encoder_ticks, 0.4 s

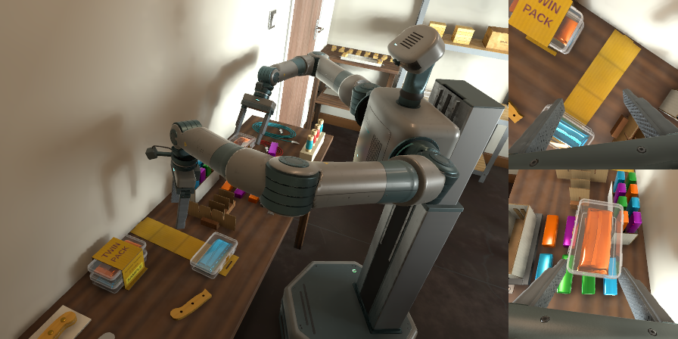R joints 84 82 -82 131 -83 58 -11, 491 -304 144, 30 48 -82, 85 -53 0, 89. L joints 103 26 -105 84 97 -77 71, 713 133 133, 13 -2 -99, 23 -97 5, 100. Torso joints 616. Camera 604 943 833, -10 -83 -56, -99 7 8
2999,2978,1119,3534,1101,2708,1922,89,3217,2341,853,3003,3149,1174,2850,100,616

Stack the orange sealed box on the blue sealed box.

3039,2803,1081,3574,962,2704,2171,85,3193,2292,878,2902,3134,1195,2590,100,615
